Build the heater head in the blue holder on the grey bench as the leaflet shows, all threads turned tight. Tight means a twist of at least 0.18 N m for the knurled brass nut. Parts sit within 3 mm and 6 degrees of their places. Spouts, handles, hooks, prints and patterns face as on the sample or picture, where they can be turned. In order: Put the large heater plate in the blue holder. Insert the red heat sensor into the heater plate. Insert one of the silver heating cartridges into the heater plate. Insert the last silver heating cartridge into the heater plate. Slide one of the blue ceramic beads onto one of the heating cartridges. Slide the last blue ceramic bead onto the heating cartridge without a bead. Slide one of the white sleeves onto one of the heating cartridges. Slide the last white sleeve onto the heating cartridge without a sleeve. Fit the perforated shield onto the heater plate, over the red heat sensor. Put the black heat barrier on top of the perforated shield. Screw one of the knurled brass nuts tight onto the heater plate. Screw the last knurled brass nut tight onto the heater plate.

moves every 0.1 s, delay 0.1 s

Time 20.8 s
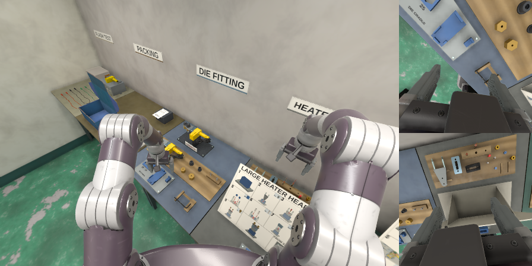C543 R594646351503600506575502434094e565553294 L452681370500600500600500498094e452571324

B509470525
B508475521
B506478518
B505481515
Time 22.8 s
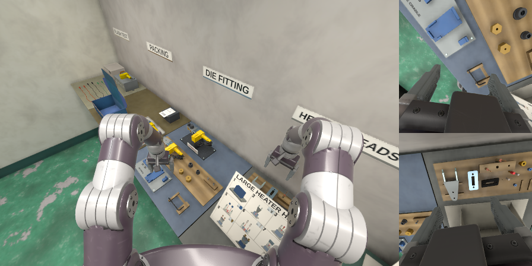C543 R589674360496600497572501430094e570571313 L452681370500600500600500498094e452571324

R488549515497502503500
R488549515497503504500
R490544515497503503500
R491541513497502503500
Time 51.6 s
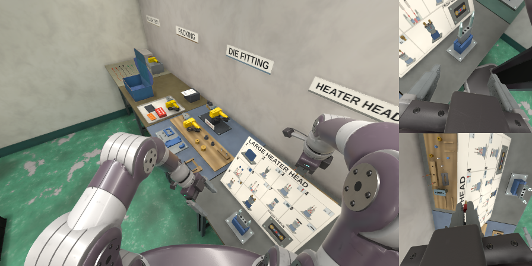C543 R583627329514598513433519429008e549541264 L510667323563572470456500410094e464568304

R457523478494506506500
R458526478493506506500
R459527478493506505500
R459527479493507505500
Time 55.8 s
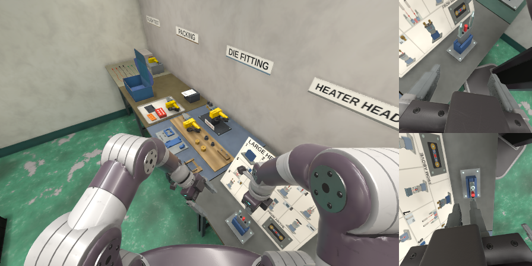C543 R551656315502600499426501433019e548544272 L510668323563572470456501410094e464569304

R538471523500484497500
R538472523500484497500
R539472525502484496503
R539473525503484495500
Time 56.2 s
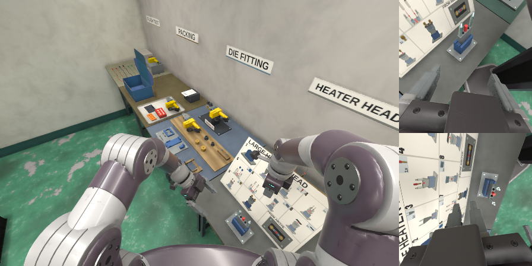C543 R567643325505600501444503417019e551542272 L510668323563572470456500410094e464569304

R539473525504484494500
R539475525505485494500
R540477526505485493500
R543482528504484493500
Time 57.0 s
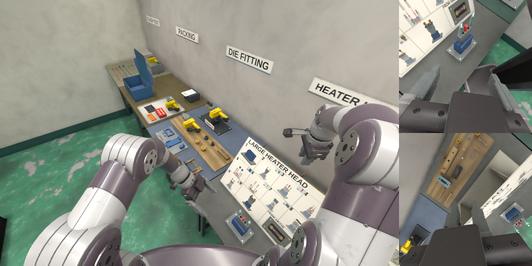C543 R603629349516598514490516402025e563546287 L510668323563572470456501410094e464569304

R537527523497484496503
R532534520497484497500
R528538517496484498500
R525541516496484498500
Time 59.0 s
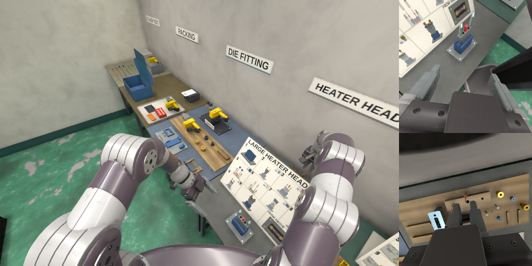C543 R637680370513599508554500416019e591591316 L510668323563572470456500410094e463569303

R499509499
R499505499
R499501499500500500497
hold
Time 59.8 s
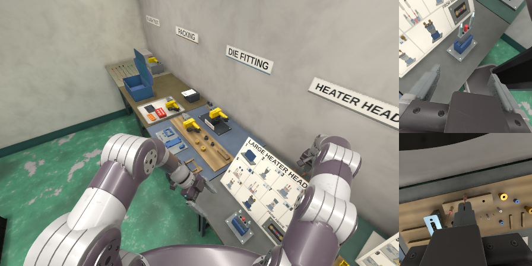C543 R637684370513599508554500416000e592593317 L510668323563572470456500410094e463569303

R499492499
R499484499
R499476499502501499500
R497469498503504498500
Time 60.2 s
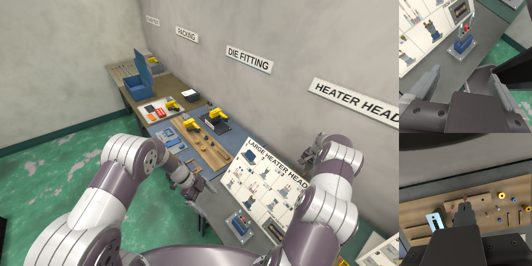C543 R637678370514599509553500415000e591589316 L510668322563572470456500410094e463569303

R490461493503509498500
R482456488503512499500
R477454485503514500500
R475455483502515500500
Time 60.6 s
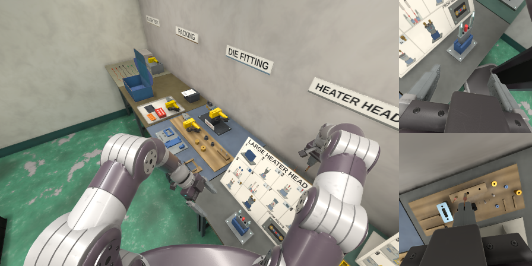C543 R631660366518598512538504408000e584572309 L510668323562572470456500410094e463569303

R474455482503516500500
R474456482504516499500
R473457482505515499500
R471457481506515500500
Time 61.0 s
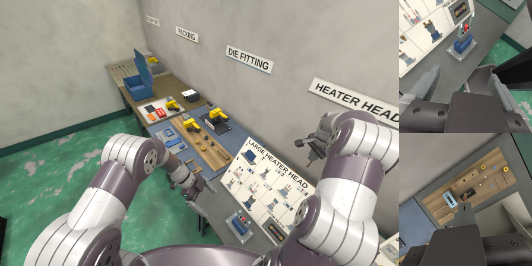C543 R620641358522597513515510402000e572556298 L510668323562572470456500410094e464569303

R470459480507515500500
R467461479507516501500
R465465477507515502500
R463468476508515502500
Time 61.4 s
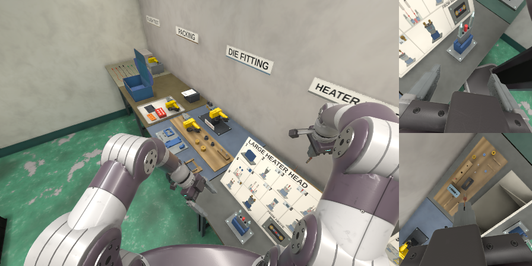C543 R606624350525595519493521403000e560544282 L510668323562572470456500410094e464569304

R460473475508515503500
R458479473508514504500
R456486472507514505500
R455492471506514507500
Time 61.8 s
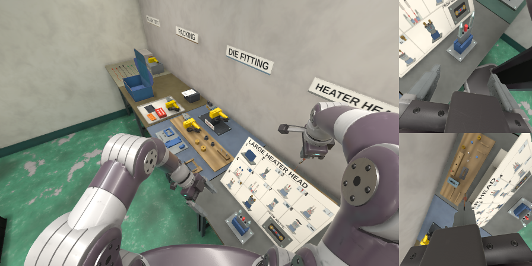C543 R588615339526593525471532410000e548540263 L510668323563572470456500410094e464569304

R454500471505514508500
R455508472503514509500
R457517472501514510500
R458524472498514510500
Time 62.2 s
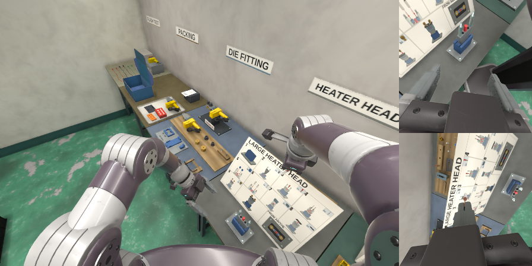C543 R568618327520595525448532421000e545538249 L510668323563572470456500410094e464569304

R460529474496514510500
R462532475494514510500
R466535476490514508500
R470535479488513506500
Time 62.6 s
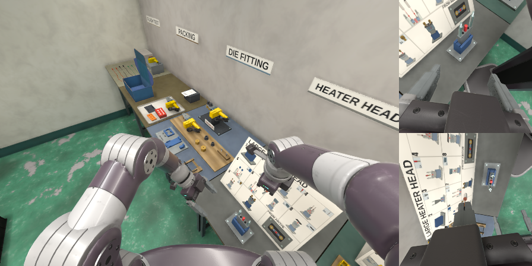C543 R552632316513598513429518432000e547538250 L510668323563572470456501410094e464569304

R476534482486512504500
R482533485486511503500
R489532490489508502500
R495528495493505501500e494505539
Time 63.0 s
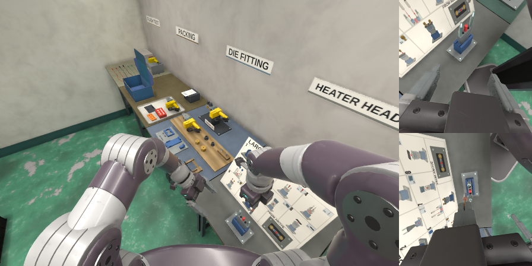C543 R544647309509599492418503442001e545539267 L510668323563572470456500410094e464569304

R498522498497503501500e496505529
R499516499e497505518
R500508499500500500500e499503508
Re500501502
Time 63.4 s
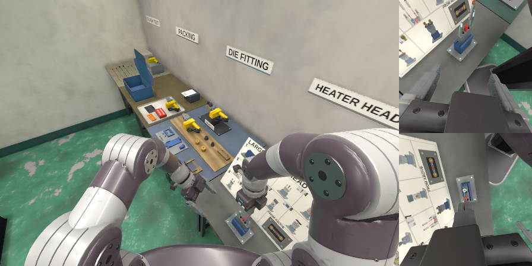C543 R544656309509599488417501445001e544541276 L510669323563572470456500410094e464569304

hold
hold
R500504499
R499509500
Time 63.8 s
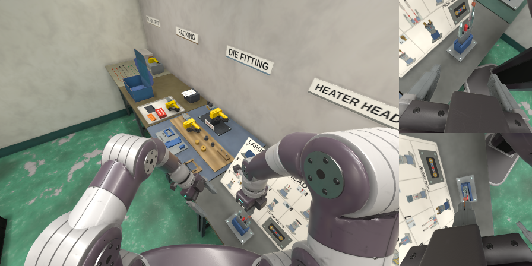C543 R544656309509599488417501445001e544541277 L510669323563572470456500410094e464569304

R499511501500500501500
R499512501
R499510499
R499507499
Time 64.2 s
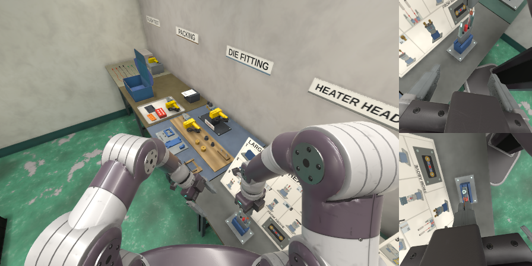C543 R543662309508599488417500445001e543544283 L510669323563572470456500410094e464569304

R500507499
R500510499
R500514499
R499515500
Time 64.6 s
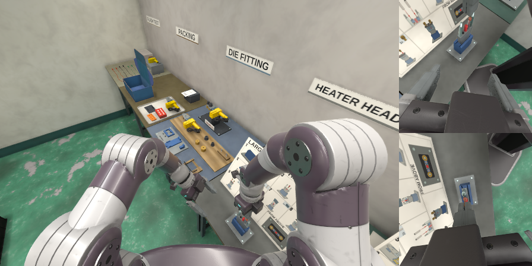C543 R544667309508599488417500445001e543546288 L510669323563572470456500410094e464569304

R499512500
R499508499
hold
R500500499
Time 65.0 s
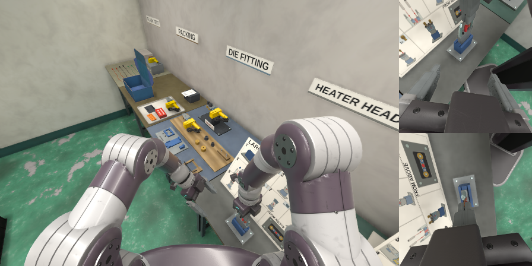C543 R543671309508599488417500445001e542549291 L510669323563572470456500410094e464569304

R500499499500500501500
hold
hold
R500499499500500500512
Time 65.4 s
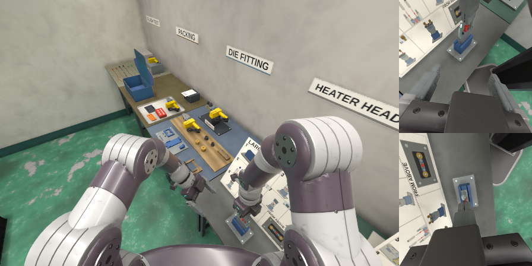C543 R543671309507599488417499445001e542549291 L510669323563572470456500410094e464569304

hold
hold
hold
hold
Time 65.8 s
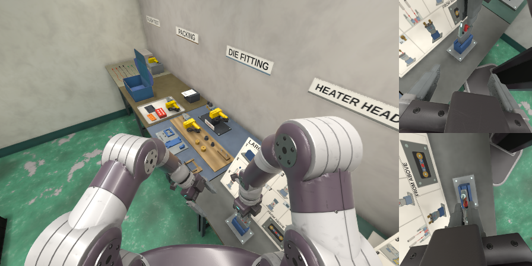C543 R543671310507599488417499445012e542548291 L510669323563572470456500410094e464569304

R499494499
R500486500500499499500
R506477503500496499500
R513470508500493499503
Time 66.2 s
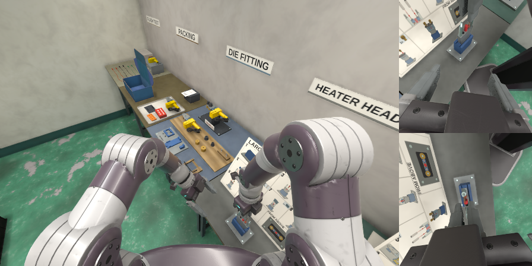C543 R544666310508599488418500443012e543547289 L510669323563572470456500410094e464569304

R522467515500490499500
R528468521500488499500
R532469525500487498500
R534470527502487497503
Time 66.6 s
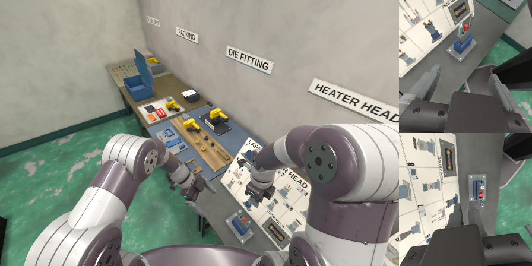C543 R554652318510599490428501431015e546542280 L510669323563572470456500410094e464569304

R535471528504487497500
R535472527505487496500
R535472527506487495500
R535472529506487494503
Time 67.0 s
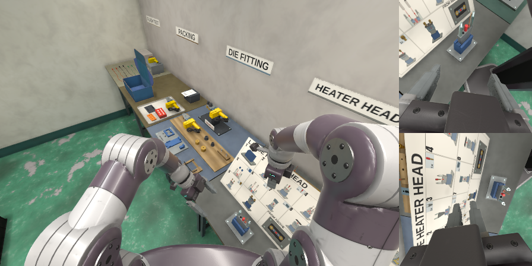C543 R571638332516599501445510417018e550540277 L510669323563572470456500410094e464569304

R536474529505487494500
R538476530504487494500
R538482530503487494500
R540489531502487494503
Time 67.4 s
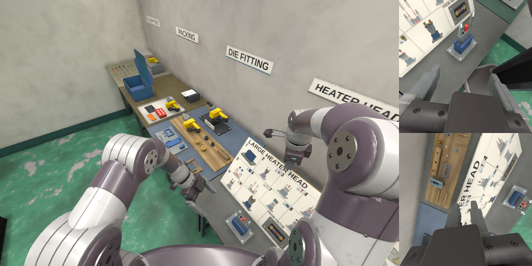C543 R587629345522597510464518409021e554541281 L510669323563572470456501410094e464569304

R540498531500488495500
R539507530498488495500
R537518528497487496500
R533526526496487497503
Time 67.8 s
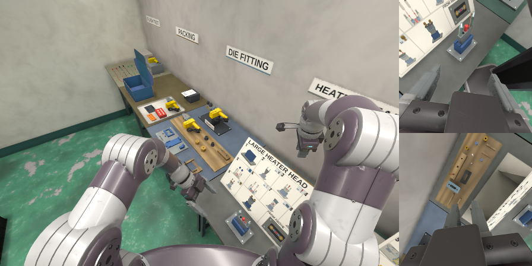C543 R605632358525596512483517403024e563547294 L510669323563572470456500410094e464569304

R529533522496487498500
R526538519495487498500
R523541517495487499500
R522542516495487499500
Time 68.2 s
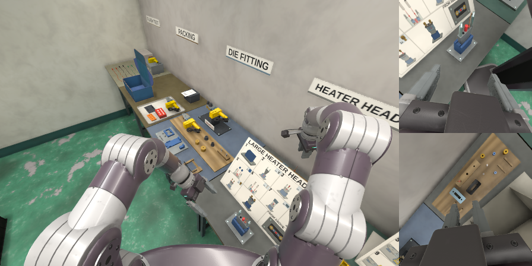C543 R616648367524597509503509400027e573560308 L510669323563572470456501410094e464569304

R521543516495486499500
R520543516496487500500
R519539515498488500500
R517535513498489500500
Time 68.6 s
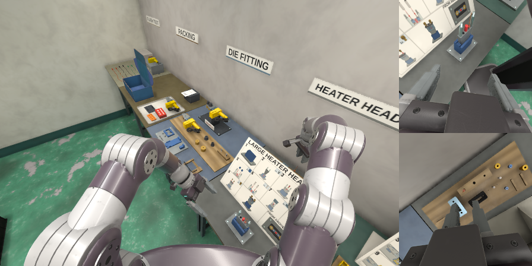C543 R626667374522597507522502402027e581577317 L510669323563572470456500410094e464569303

R512525509498492500500
R507515505499495500500
R503507502
hold
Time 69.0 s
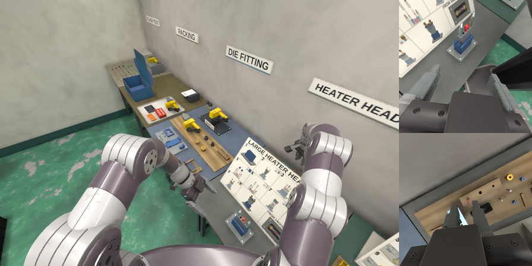C543 R630675377521597507530500405027e585586321 L510669322563572470456500410094e463569303

hold
hold
R499505498500500500496
R499511496500500500492
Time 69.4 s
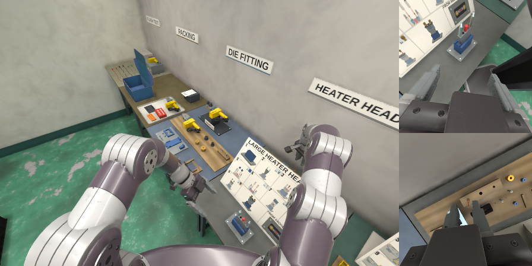C543 R630676377521597507530500405023e585587321 L510669323563572470456500410094e464569304

R500514496
R499514498
R499512499
R499510499
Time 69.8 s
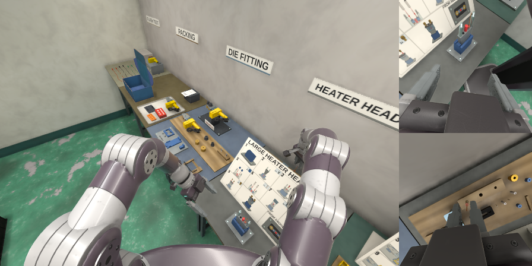C543 R630682376521597507530500405019e586590322 L510669323563572470456500410094e464569303

hold
R499500499500500499497
hold
R499498499500500500484
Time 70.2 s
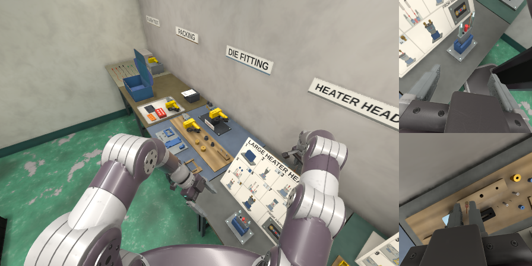C543 R630684376522597506530499405016e586591322 L510669323563572470456500410094e464569303

hold
hold
hold
R499492499
R499485499
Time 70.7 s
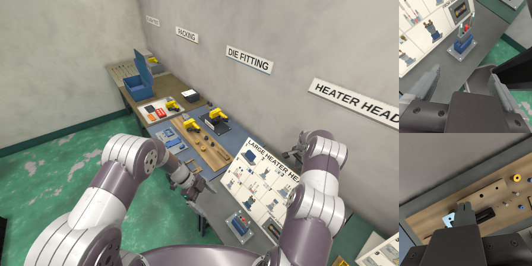C543 R630684376522597506530499405000e586591322 L510669323563572470456500410094e463569303

R499477499
R498471498
R497467498503503498500
R496466497506506497500
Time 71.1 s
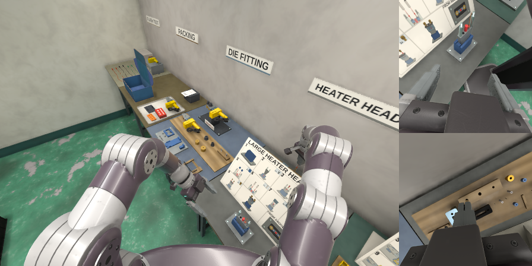C543 R630673376522597507530500404000e584582319 L510669322563572470456500410094e463569303

R489462492505508498500
R483456486504511499500
R479454483505513499500
R478454483505513499500
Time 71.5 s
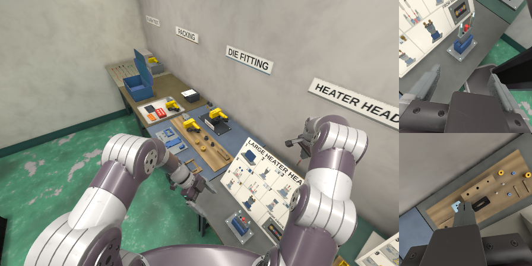C543 R625656372527596512516508402000e576566311 L510669322562572470456500410094e464569303

R477454483506513500500
R478455483507513500500
R477456483507512500500
R475457482508512500500
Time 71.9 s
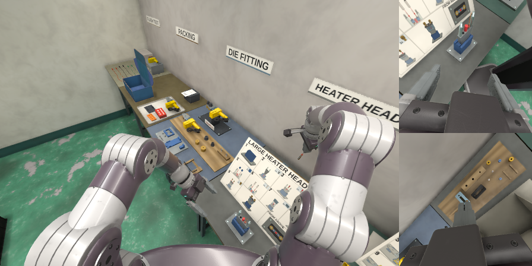C543 R615636366531594516497518402000e567551298 L510669323562572470456500410094e464569304

R473460480508512501500
R470464478508512502500
R466469476508512503500
R463476473507512504500
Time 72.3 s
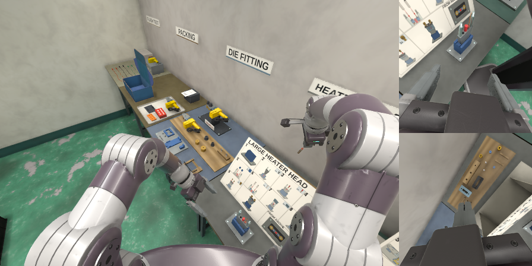C543 R605621358533592522481529406000e559543286 L510669323562572470456500410094e464569304

R460484470506512505500
R459493470505511506500
R458502469503511508500
R457508469502511509500
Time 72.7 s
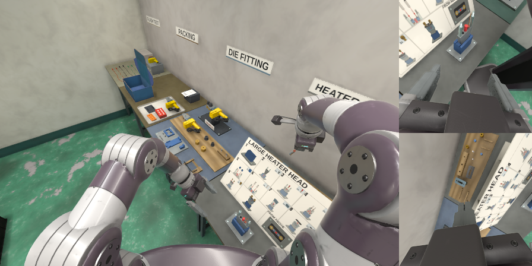C543 R586614345531592525461537416000e549538266 L510669323563572470456500410094e464569304

R458514469501511509500
R459518469500512509500
R460521470499512509500
R460523471497511509500
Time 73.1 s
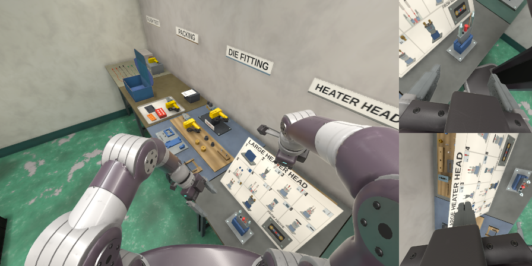C543 R568621332524594523442532425000e546538255 L510669323563572470456500410094e464569304

R461526470494511509500
R463528471492511509500
R468528474489511507500
R473527477486510504500
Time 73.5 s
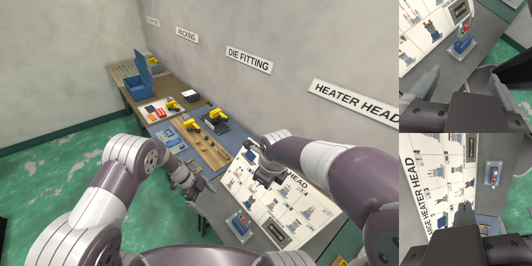C543 R551632319515598510427518434000e547538256 L510669323563572470456500410094e464569304

R478529481484510502500
R484531484485509502500
R490531490489507501500
R496528495493504500500
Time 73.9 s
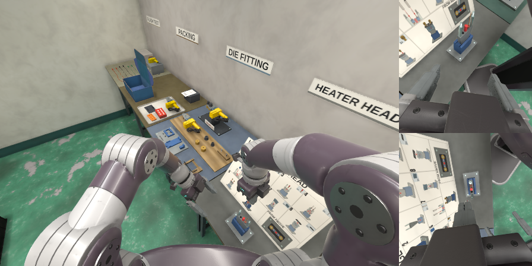C543 R543645311513598487418503443000e544541272 L510669323563572470456500410094e464569304

R499522497
R500515498
R500507499500500501500
hold
